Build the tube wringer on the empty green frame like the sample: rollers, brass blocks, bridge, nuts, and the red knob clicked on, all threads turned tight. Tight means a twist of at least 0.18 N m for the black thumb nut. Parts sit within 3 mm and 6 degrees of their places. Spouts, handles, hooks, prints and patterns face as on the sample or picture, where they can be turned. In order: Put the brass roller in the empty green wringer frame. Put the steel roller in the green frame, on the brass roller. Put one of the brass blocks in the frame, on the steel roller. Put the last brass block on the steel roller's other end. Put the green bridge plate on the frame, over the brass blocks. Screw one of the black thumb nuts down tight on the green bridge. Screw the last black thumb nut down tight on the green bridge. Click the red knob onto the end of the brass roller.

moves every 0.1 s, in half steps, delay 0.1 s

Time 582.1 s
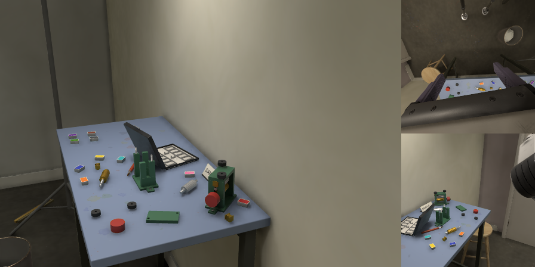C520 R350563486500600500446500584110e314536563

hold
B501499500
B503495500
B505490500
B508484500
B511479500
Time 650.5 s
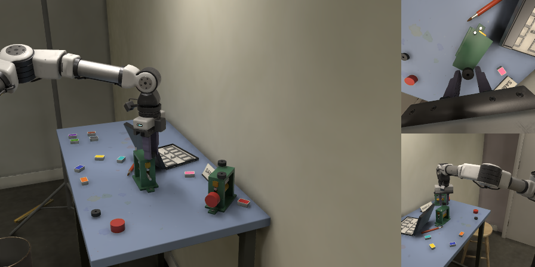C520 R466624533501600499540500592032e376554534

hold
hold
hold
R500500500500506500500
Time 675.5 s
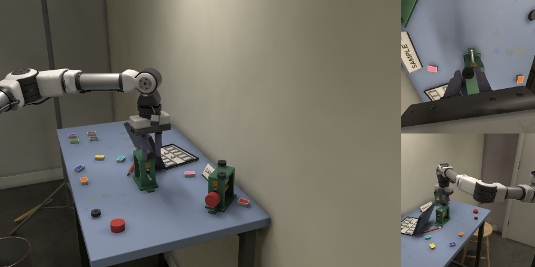C520 R466625533500600500413500451032e376571538

R495466493500496500500e496490499
R486468484500488500500
R471474465498476500500
R456478446500466500500
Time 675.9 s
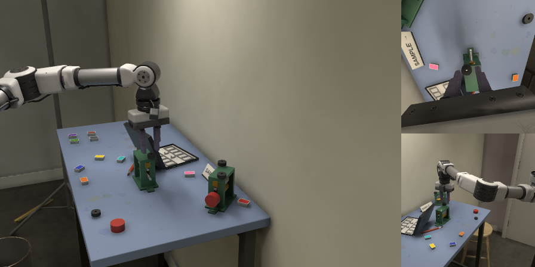C520 R465618531500600500416500446032e374569539

R448484435500462500500
R447490430500462500509
R444496432498462500500
R445500430498460500500
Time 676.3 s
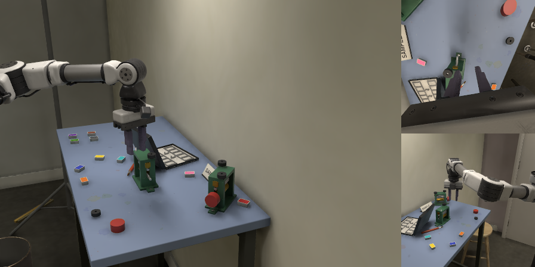C520 R454616518501600500432500426035e365565539

R445504430500460500500
R445510430500460502500
R446520434500462502500
R450532437498462500500
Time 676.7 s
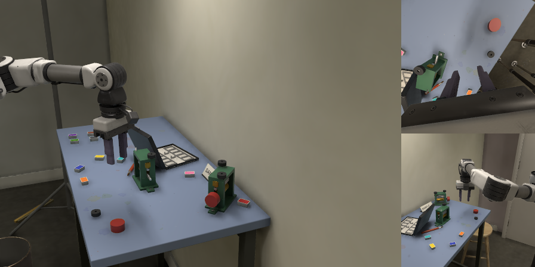C520 R443617504501600500455500411041e359562539

R454546444498462500500
R461558453498460500500
R473566467500464500500
R484566477500468500500
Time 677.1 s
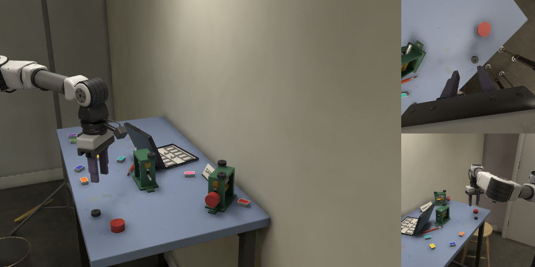C520 R434627493501600500480500402041e356564540

R490558486500474500500
R495548493500478500500
R498534498500484500500
R500524498500490500500
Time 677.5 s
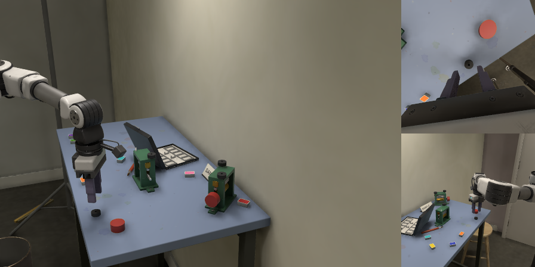C520 R433638491501600500498500400041e358567540

R500512500
R498506500500498500500
hold
R500500500
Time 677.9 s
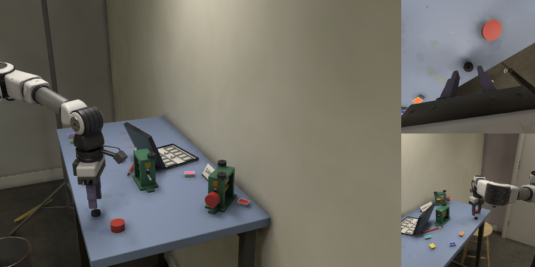C520 R432640490501600500501500400041e358568540

hold
hold
R500514500
R498528500
R498536500
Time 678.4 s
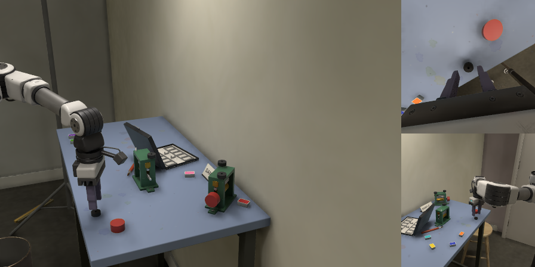C520 R432643490501600500501500400041e358569541

R498532500
R500526500
R500520500
R500512500
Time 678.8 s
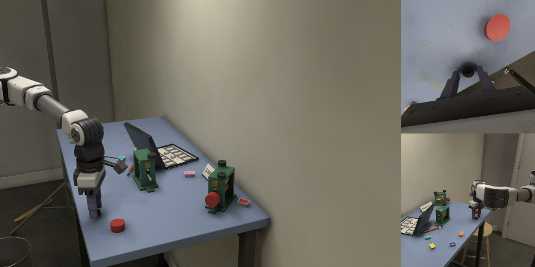C520 R432648490501600500501500400041e359572541

hold
hold
R500500500
hold
R500500500500500500460
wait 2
